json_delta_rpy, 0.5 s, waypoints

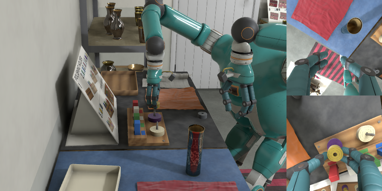R 511 -101 87, 0 2 -100, 76 65 1, 27, tips 0 -22 144, 12 25 146, -12 21 145. L 518 319 225, 0 0 -100, 0 -100 0, 31, tips 0 25 145, 12 -24 147, -12 -24 147. Base. Camera 1267 964 661, -51 -77 -38, -84 55 1

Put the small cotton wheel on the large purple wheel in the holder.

{"right": {"position": {"x": 0.2, "y": 0.3, "z": -25.9}, "grip": 0.10, "thumb": {"thumb_x": 0.0, "thumb_y": 21.8, "thumb_z": -9.4}, "index": {"index_x": 0.0, "index_y": -21.0, "index_z": -7.7}, "middle": {"middle_x": 0.0, "middle_y": -15.1, "middle_z": -5.3}}, "left": {"position": {"x": 0.0, "y": 0.4, "z": -0.6}, "thumb": {"thumb_x": 0.0, "thumb_y": 0.6, "thumb_z": 0.3}, "index": {"index_x": 0.0, "index_y": -0.4, "index_z": 0.1}, "middle": {"middle_x": 0.0, "middle_y": -0.4, "middle_z": 0.1}}, "base": {"forward": 0.1, "left": 0.1, "turn_left": 0.0}}
